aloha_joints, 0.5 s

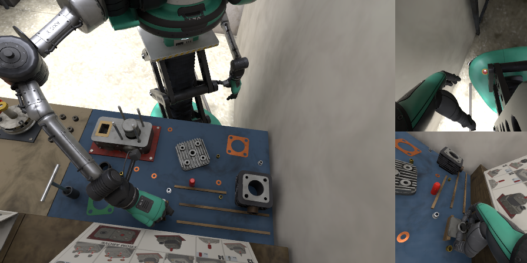R joints 86 61 -108 82 117 -32 -43, 546 -295 813, -1 1 -100, 71 71 0, 13, tips 17 27 106, 17 66 108, 6 44 69, -10 41 61, -21 40 55. L joints -49 5 0 124 1 -75 34, 73 212 636, -60 -27 -76, -63 -43 65, 96, tips 15 12 123, 21 -106 124, 4 -106 125, -13 -107 122, -28 -104 102. Torso joints 270. Base. Camera 683 -263 1522, -42 24 -87, 40 91 6
[-0.847, 0.085, -0.001, 2.158, 0.009, -1.313, 0.595, 1.00, 0.015, 0.012, 0.123, 0.021, -0.106, 0.124, 0.004, -0.106, 0.125, -0.013, -0.107, 0.122, -0.028, -0.104, 0.102, 1.504, 1.064, -1.879, 1.426, 2.036, -0.563, -0.743, 0.13, 0.017, 0.027, 0.106, 0.017, 0.066, 0.108, 0.006, 0.044, 0.069, -0.010, 0.041, 0.061, -0.021, 0.040, 0.055, 0.270, 0.000, 0.000, 0.000]

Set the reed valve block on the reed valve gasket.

[-0.846, 0.084, -0.001, 2.156, 0.008, -1.312, 0.596, 1.00, 0.015, 0.012, 0.123, 0.021, -0.106, 0.124, 0.004, -0.106, 0.125, -0.013, -0.107, 0.122, -0.028, -0.104, 0.102, 1.637, 1.131, -1.914, 1.526, 1.987, -0.634, -0.649, 0.10, 0.017, 0.028, 0.105, 0.017, 0.064, 0.107, 0.006, 0.044, 0.067, -0.011, 0.041, 0.060, -0.021, 0.040, 0.054, 0.270, 0.000, 0.000, 0.000]
